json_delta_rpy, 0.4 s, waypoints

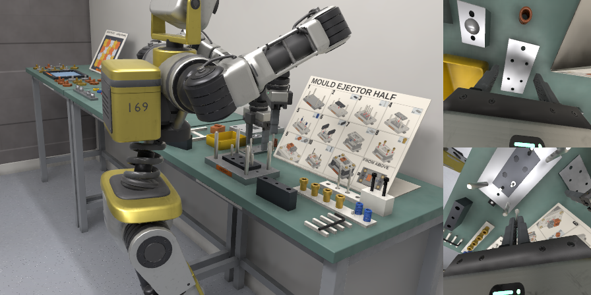R 367 68 139, 0 -1 -100, 36 93 -1, 5. L 414 257 29, 1 0 -100, 20 -98 0, 74. Base. Camera -265 -1011 488, 38 87 -32, 92 -38 4

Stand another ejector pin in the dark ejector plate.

{"right": {"position": {"x": -63.9, "y": 68.3, "z": -12.8}, "rotation": {"roll": 0.4, "pitch": 0.0, "yaw": 3.7}, "grip": 0.00}, "left": {"position": {"x": -0.1, "y": 0.1, "z": 0.0}}}
